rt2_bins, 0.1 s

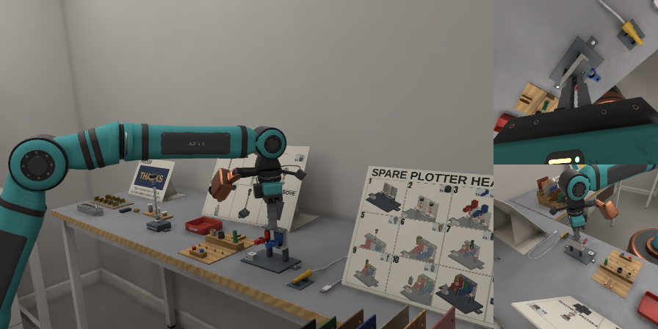R 858 -145 113, 0 0 -100, -38 -93 0, 8. Camera 286 -1141 491, 45 88 -18, 88 -46 -8

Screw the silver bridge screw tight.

0 128 128 128 128 128 96 255
